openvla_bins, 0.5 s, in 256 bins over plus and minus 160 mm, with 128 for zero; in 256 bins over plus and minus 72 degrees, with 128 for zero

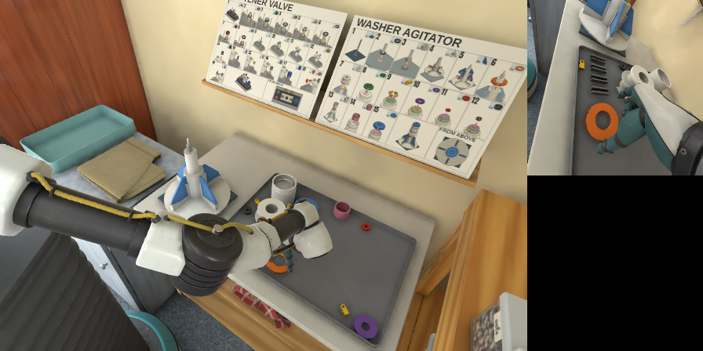R 51 232 882, -4 73 68, -43 -63 65, 70, tips 15 -11 123, 15 104 124, 6 43 74, -10 40 66, -22 39 59. Base. Camera 820, 3 -73 -68

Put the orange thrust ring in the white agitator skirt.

127 145 141 128 129 128 186 128 128 128 128 128 128 128 128 128 128 128 128 128 128 128 128 128 128
